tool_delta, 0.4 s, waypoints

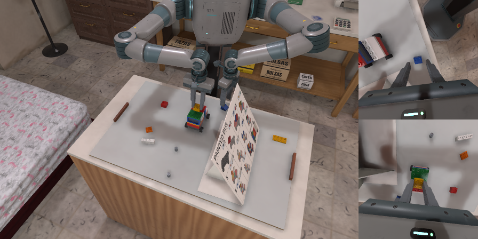R 69 868 851, 0 100 0, -91 0 41, 30. L 224 947 962, 0 100 0, 61 0 79, 54. Base. Camera 1876, -2 75 66, 100 2 0

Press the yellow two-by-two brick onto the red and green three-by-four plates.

R501501508500500500470 L499500527500500497500 B500500500
